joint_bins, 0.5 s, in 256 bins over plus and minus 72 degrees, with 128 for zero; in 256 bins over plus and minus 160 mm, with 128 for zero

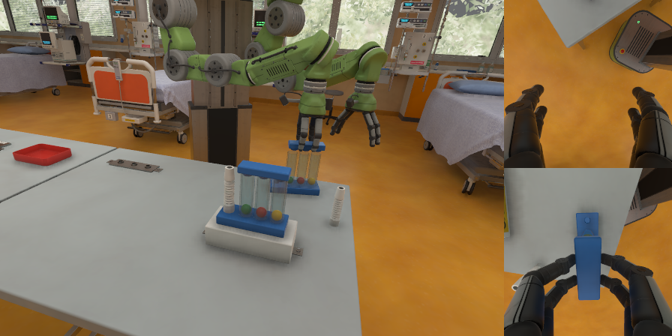R joints -40 11 66 33 124 143 5, 466 128 153, 0 0 -100, -93 37 0, 29, tips 18 -22 146, 18 23 146, -18 23 146, -18 -22 146. L joints 29 -39 91 63 116 153 111, 382 362 136, 1 -1 -100, -91 -40 -1, 126, tips 18 74 147, 18 -74 147, -18 -74 147, -18 74 147. Torso joints 762. Base. Camera 1130 -274 415, -86 31 -41, 32 95 5

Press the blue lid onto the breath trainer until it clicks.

128 126 128 129 129 127 128 29 128 128 128 128 128 128 128 128 128 128 128 128 128 128 128 128 128 128 128 255 128 128 128 128 128 128 128 128 128 128 128 128 128 128 128 128
